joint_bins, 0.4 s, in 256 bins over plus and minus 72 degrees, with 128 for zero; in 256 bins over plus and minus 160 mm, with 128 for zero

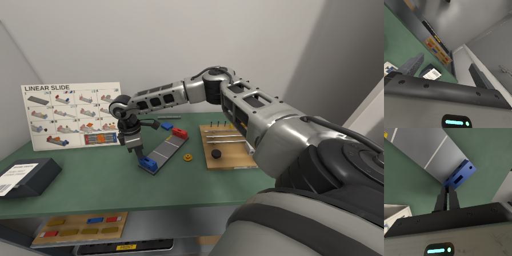R joints 96 31 -106 85 -84 77 161, 501 -146 62, 0 0 -100, -95 31 0, 7. L joints -35 133 53 96 125 -93 39, 420 262 301, 0 0 -100, 0 100 0, 110. Torso joints 438. Base. Head -43 36. Camera 104 -60 447, 59 -55 -59, -68 -73 0

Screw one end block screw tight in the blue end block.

128 128 128 128 128 128 128 0 128 128 128 128 128 128 128 255 128 128 128 128 128 128
